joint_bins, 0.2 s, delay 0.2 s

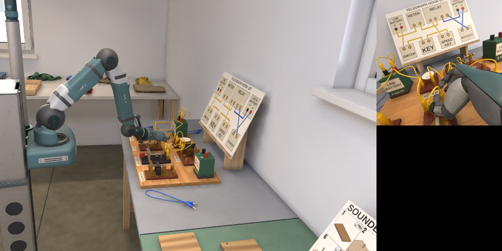R joints -11 40 129 -54 69, 607 147 78, 51 68 -53, 80 -60 0, 10, tips 17 28 106, 18 63 108, 6 43 74. Torso joints 649. Base. Camera 39 -1443 755, 39 86 -33, 92 -39 7

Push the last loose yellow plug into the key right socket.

129 125 131 128 128 22 128 128 128 128 128 128 128 128 128 128 128 128 128
